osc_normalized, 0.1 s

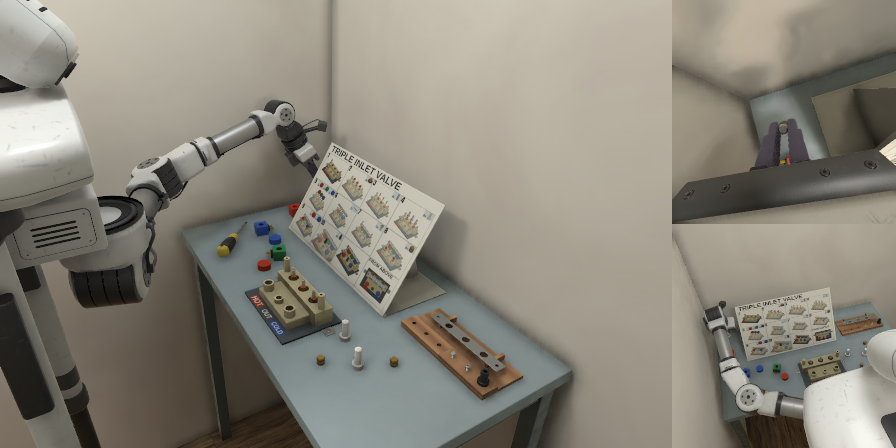R 837 395 107, 47 -4 -88, -9 -100 0, 12. Base. Camera 208 -750 646, 46 76 -47, 86 -51 1

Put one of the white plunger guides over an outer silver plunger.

[-0.054, -0.014, 0.083, 0.000, 0.000, 0.000, 0.87, 0.000, 0.000, 0.000]
